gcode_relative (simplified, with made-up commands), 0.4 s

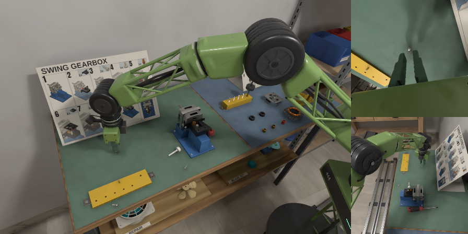R 1052 47 27, 0 0 -100, 25 -97 0, 18. Base. Camera 794 536 680, 7 -74 -67, -98 -16 8

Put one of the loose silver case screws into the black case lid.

G91 G1 X10.6 Y2.4 Z-14.9 A0.0 B0.0 C-1.0 S17.8
